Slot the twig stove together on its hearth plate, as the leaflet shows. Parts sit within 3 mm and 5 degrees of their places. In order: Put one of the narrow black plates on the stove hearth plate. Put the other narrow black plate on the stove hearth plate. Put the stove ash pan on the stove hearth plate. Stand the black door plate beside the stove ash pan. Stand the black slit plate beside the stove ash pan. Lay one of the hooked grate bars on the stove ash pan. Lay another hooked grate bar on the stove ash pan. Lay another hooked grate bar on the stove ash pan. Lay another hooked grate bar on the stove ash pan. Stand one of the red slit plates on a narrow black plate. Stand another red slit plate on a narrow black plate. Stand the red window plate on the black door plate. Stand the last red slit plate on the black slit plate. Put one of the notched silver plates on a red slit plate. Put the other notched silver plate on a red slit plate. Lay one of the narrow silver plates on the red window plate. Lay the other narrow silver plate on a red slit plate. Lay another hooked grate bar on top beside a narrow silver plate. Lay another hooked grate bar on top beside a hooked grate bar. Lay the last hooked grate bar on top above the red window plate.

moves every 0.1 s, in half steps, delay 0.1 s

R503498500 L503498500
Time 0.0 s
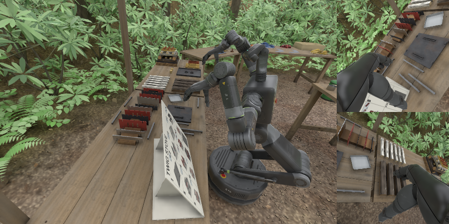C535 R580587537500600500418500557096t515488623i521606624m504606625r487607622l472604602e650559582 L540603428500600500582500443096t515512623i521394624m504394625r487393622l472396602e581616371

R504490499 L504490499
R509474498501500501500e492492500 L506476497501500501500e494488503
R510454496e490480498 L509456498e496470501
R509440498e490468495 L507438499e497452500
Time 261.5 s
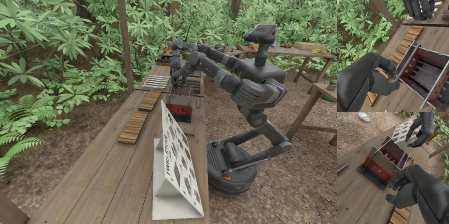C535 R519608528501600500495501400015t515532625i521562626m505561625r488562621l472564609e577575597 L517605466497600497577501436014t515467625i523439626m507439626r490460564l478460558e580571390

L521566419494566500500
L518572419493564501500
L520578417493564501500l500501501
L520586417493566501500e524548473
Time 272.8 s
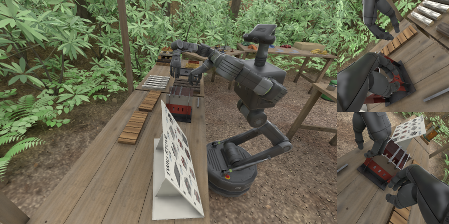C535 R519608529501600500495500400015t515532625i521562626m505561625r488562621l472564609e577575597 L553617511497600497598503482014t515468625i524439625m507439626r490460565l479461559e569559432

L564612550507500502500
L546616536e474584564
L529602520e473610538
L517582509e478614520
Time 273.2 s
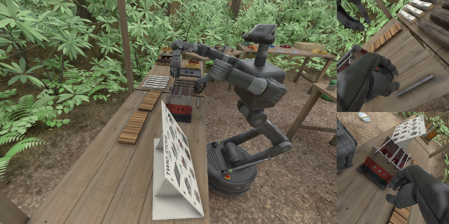C535 R519608529501600500495500400015t515532625i521562626m505561625r488562621l472564609e577575597 L563636520495600500598505482014t515468625i524439625m507439626r490460566l479461559e566568443

L507544502e488572505
L503518500e496532501
L501500499501500501500
hold
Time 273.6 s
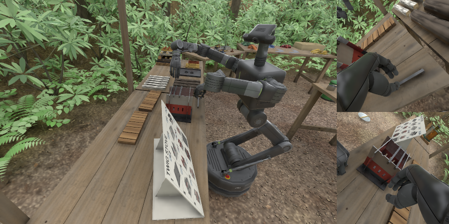C535 R519608528501600500495500400015t515532625i521562626m505561625r488562621l472564609e577574597 L565647521496600500598504482014t515468625i524439625m507439626r490460566l479461559e563583445

hold
L500516497t500504500i500496500m500496500e497528497
L501536499e496556496
L501548499e497576497
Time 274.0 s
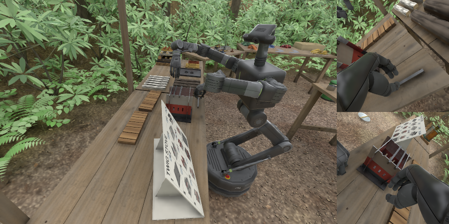C535 R519608529501600500495500400015t515532625i521562626m505561625r488562621l472564609e577574597 L565648522495600501598505482015t515468625i524438625m507438626r490460566l479461559e562585445

L500544500e500572497
L501534499e500556494
L501522499e502538496
L503510497e502522496
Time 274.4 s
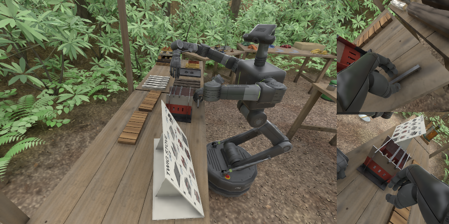C535 R519608528501600500495500400015t515532625i521562626m505561625r488562621l472564609e577575597 L565656522495600501598505483022t515472625i524435625m507435626r490460566l479461559e562598444

hold
hold
hold
hold
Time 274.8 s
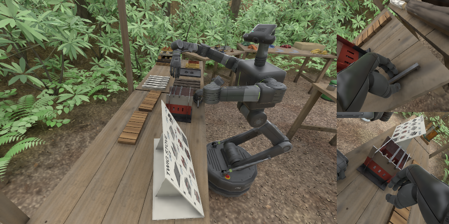C535 R519608529501600500495500400015t515532625i521562626m505561625r488562621l472564609e577574597 L565658522495600501598505482022t515472625i524435625m507435626r490460566l479461559e563601444

Lt500493500i500505500m500506499
L501500499e500512497
Li500505500m500506500e502518496
Lt500494500i500505500m500505500
Lt500495500i500505500m500505500
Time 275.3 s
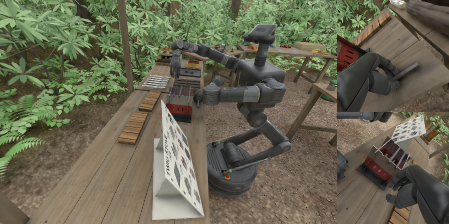C535 R519608529501600500495500400015t515532625i521562626m505561625r488562621l472564609e577575597 L565658522495600501598505482010t515465625i524440625m507441625r490460566l479461559e563603443

Lt500495500i500505500m499506500
Lt500498499i500502500m499501499
Lt501491497i499503499m499503498
Lt502484494i498505497m500506496r500500497l500500498
Lt502480493i498508497m500509496l501500497
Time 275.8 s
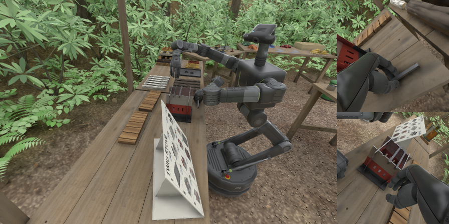C535 R519608529501600500495500400015t515532625i521562626m505561625r488562621l472564609e577574597 L565658522495600501598505483005t515463625i524443626m506443626r490460566l479461559e563603443

Lt502482493i498508497r500500497
Lr500500497l501499497
Lr500500497
Lr500500497l500500498
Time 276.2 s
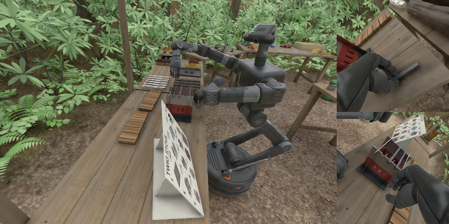C535 R519608529501600500495500400015t515532625i521562626m505561625r488562621l472564609e577574597 L565658522495600501598505482003t515461624i524443625m507444626r490460562l479461556e563603443

Lr500500497l500500498
hold
Lr500499498l500499498
hold
L501490499e500506497
L501478499r499499499l500499499e499504496
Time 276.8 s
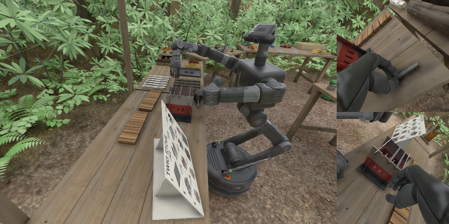C535 R519608529501600500495500400015t515532625i521562626m505561625r488562621l472564609e577574597 L565658522495600501598505482003t515461624i523443625m507444626r491459558l479460552e563603443

L501456499e497496494
L501434499e496474498
L501436499r500499499l500499499e496470498
L503462497e497480500
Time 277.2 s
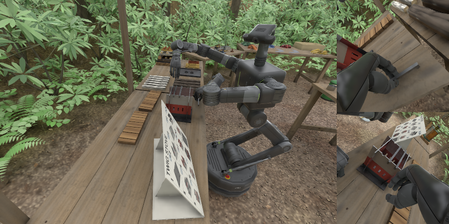C535 R519608528501600500495500400015t515532625i521562626m505561625r488562621l472564609e577574597 L565649522495600501598505483003t515461624i523443625m507443626r490458557l478459552e562600443

hold
L501496499
hold
L503492497
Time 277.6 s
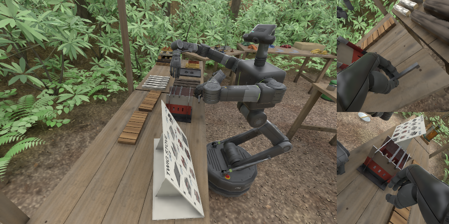C535 R519608529501600500495500400015t515532625i521562626m505561625r488562621l472564609e577575597 L565647522495600501598505483003t515461624i523443625m507443626r490458556l478458551e562599443

L512470481e498476489
L520440463e496432471
L516412440e500388446
L504398424e511364420
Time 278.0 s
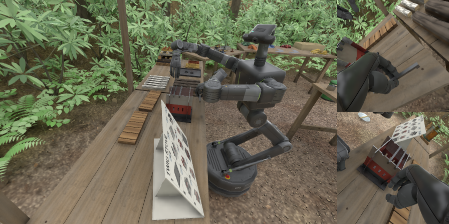C535 R519608529501600500495500400015t515532625i521562626m505561625r488562621l472564609e577574597 L567640517495600501598505482003t515461624i523443625m507444626r490458556l478458551e562588438

L483398410t501484494m499510495r500499500e521392395
L467400403e529426377
L450412403500502500500
L435418405
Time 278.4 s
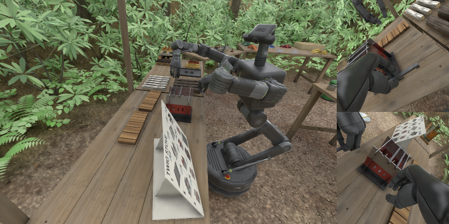C535 R519608528501600500495500400015t515532625i521562626m505561625r488562621l472564609e577575597 L563621501495600501598505482003t515461624i523443625m507444625r490457556l478458551e567572417

L420428408
L409438418
L397456437499500501500
L393474459
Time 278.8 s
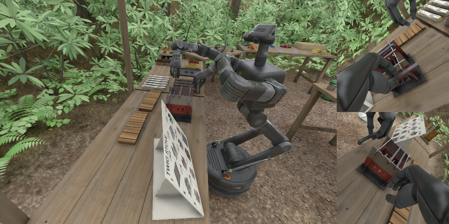C535 R519608528501600500495500400015t515532625i521562626m505561625r488562621l472564609e577575597 L549609486495600501598505482003t515461624i523443625m507444625r490457556l478458551e573572401

L414502486
L445522504
L478522512500502503500
hold
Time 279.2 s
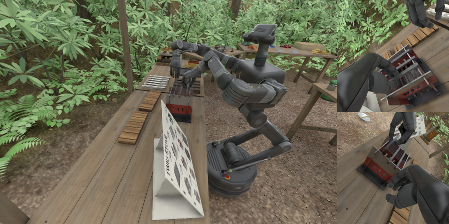C535 R519608528501600500495501400015t515532625i521562626m505561625r488562621l472564609e577575597 L532608481495600501598505481003t515461624i523443625m507444625r490457556l478458551e573575399

hold
hold
hold
L501504499
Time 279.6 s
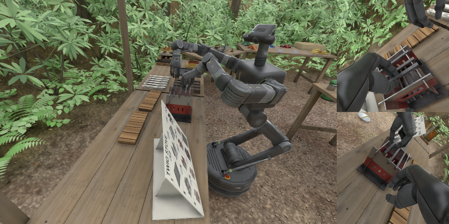C535 R519608528500600500495500400015t515532625i521562626m505561625r488562621l472564609e577575597 L532610482494600501598506481003t515461624i523443625m507444625r490457556l478458551e573576399

L503508497501500501500
L503514497
L503514497
L501518499
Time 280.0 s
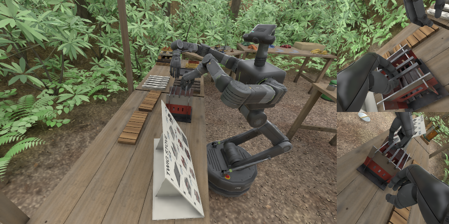C535 R519608528501600500495500400015t515532625i521562626m505561625r488562621l472564609e577575597 L531611482493600501598507481003t515461624i523443625m507444625r490457556l478458551e573577399

L501518499
hold
L503502500
hold
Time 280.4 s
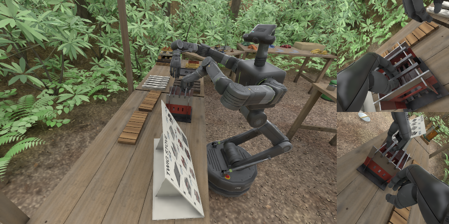C535 R519608528501600500495500400015t515532625i521562626m505561625r488562621l472564609e577575597 L531615482493600501598507481003t515461624i523443625m507444625r490457556l478458551e573579398

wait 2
L501498499t500488496i499506498m499508497
L501500499t500496499i500502499m499503499
Lt500501500i500499500m500499500
Lt500501500i500498500
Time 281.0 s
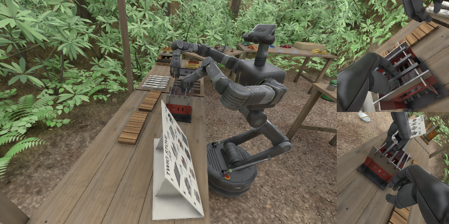C535 R519608528501600500495500400015t515532625i521562626m505561625r488562621l472564609e577575597 L531615482493600501598507481004t515462625i524443625m507444626r490457556l478458551e573579398

Lt500501500i500498500m500498500
L503496497t500502500i500498500m500498500
L503478497t500503500i500497500m500496500
L501456499i500498500r500500501l500500501
L503438500m500498500r500502503l500502504
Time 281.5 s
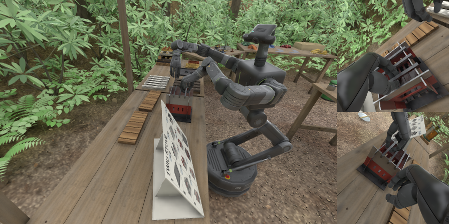C535 R519608528501600500495500400015t515532625i521562626m505561625r488562621l472564609e577575597 L532614481493600501598507481010t514465625i524440625m507440626r490457556l478458551e573579398

L503440500m499500500r500503504l500501503
L503458500r500502507l501502505
Ll500500503
Lr500500504l500500503
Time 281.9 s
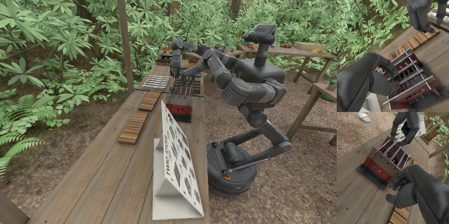C535 R519608528501600500495500400015t515532625i521562626m505561625r488562621l472564609e577575597 L532604482493600501598507481013t514467625i524439625m507439626r490460561l478460555e573574400

Lr500500502l500500502
Lr500500502
Rt500495500i500505500m499505500r500505500l500505500 L501482499t501505500i500496500m500496500l501501502
Rt500490500i500510500m499510500r500510500l500510500 L501454499t501511500i500490500m500490500
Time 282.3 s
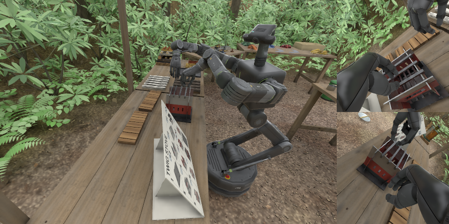C535 R519608528501600500495500400015t515532625i521562626m505562625r488562621l472564609e577575597 L532604482493600501598507481013t514467625i524439625m506439626r490460565l478460558e573574400

Rt500485500i500515500m500514500r500511500l500513500 L501424499t500516500i500485500m500485500
Rt500483500i500517500m500515500r500512501l500514500 L504406499t500518500i500483500m500483500e509450516
Rt500486500i500513500m500514500r500513500l500513500 L504406499t500515500i500486500m500486500
Rr500511500 L503422500
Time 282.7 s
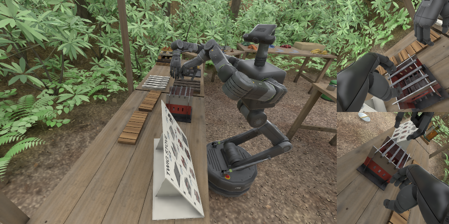C535 R519608528501600500495500400049t515515625i521579626m504578625r488576622l472580609e577575597 L531590482493600501598507481049t515485625i524422626m506421626r490460566l479461559e574568401

Rm500504500 L501452499
L501476499
hold
hold
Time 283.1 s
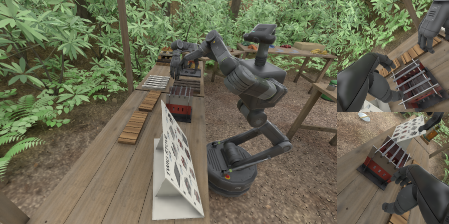C535 R519608528501600500495500400060t515509625i521584626m504584625r488585621l472587609e577574597 L532581482493600501598507481061t515491625i524416626m506416626r490460566l479461559e575562404

hold
L501498499
hold
R503496497
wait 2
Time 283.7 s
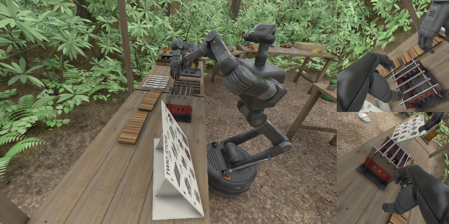C535 R519608528501600500495500400060t515509625i521584626m504584625r488585621l472587609e577574597 L531581482493600501598507481061t515491625i524416626m506416626r490460566l479461559e575562404

hold
hold
hold
hold
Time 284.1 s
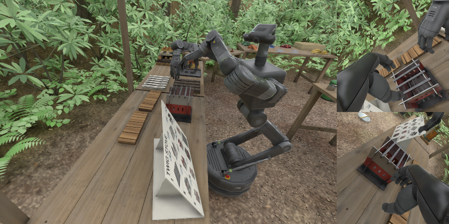C535 R519608528501600500495500400060t515509625i521584626m504584625r488585621l472587609e577574597 L531581482493600501598507481061t515491625i524416626m506416626r490460566l479461559e575562404

hold
hold
hold
hold
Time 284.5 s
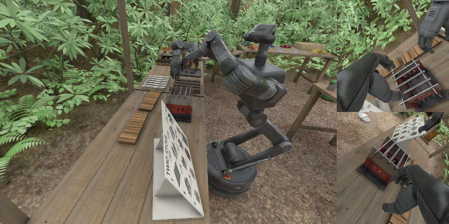C535 R519608528501600500495500400060t515509625i521584626m504584625r488585621l472587609e577574597 L531581482493600501598507481061t515491625i524416626m506416626r490460566l479461559e575562404

done
